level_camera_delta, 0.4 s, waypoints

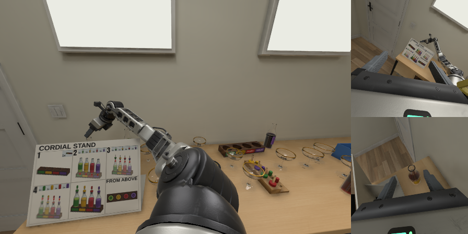R -441 297 563, -73 68 11, 16 1 99, 72. L -341 -23 -272, -38 33 87, 87 -19 45, 110. Base. Head -80 21. Camera 545, 0 35 94, 100 0 0

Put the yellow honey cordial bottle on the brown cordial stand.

R491509511501504500500 L500500500 B500500500
